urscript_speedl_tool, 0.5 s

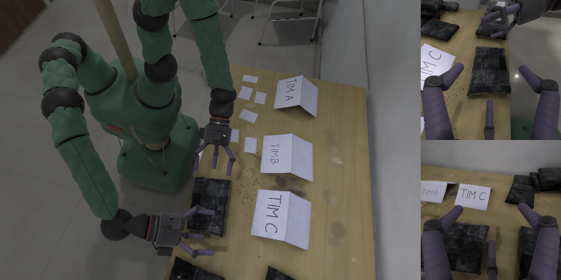R -3 696 71, 94 34 -5, 14 -53 -84, 102. L 4 708 255, -14 50 -85, -90 -43 -11, 102. Camera 825, 0 89 46, 100 0 0

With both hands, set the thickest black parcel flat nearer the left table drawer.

speedl(in_tool([-0.074, -0.054, 0.042, 0.07, -0.18, 0.01]), a=5) # right
rq_move(0) # right
speedl(in_tool([-0.076, -0.045, 0.055, -0.13, 0.18, 0.01]), a=5) # left
rq_move(0) # left
